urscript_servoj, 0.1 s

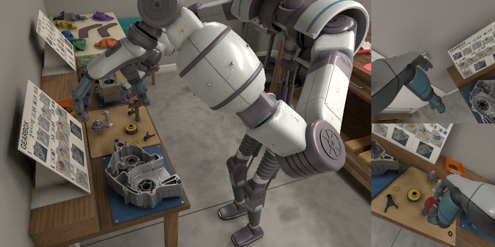R joints 40 68 -55 115 43 -52 55, 581 -313 107, -5 16 -99, 100 0 -5, 11, tips 24 36 134, 26 78 136, 9 56 79. L joints 75 46 -36 101 54 -100 33, 730 302 521, 0 0 -100, -100 0 0, 119, tips 22 14 152, 30 -130 154, 6 -130 154. Torso joints 568. Base. Camera 773 870 895, -29 -74 -61, -94 35 3
servoj([0.7030, 1.1785, -0.9572, 2.0090, 0.7539, -0.9059, 0.9599]) # right
rq_move(232) # right
set_thumb([0.024, 0.036, 0.134]) # right
set_index([0.026, 0.078, 0.136]) # right
set_middle([0.009, 0.056, 0.079]) # right
servoj([1.3106, 0.7953, -0.6305, 1.7543, 0.9485, -1.7400, 0.5773]) # left
rq_move(0) # left
set_thumb([0.022, 0.014, 0.152]) # left
set_index([0.030, -0.130, 0.154]) # left
set_middle([0.006, -0.130, 0.154]) # left
set_torso([0.568])
set_base([0.000, 0.000, 0.0000])

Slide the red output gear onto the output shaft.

servoj([0.7096, 1.1674, -0.9594, 2.0128, 0.7528, -0.9316, 0.9616]) # right
rq_move(255) # right
set_thumb([0.026, 0.054, 0.126]) # right
set_index([0.029, 0.061, 0.127]) # right
set_base([0.000, 0.000, 0.0002])
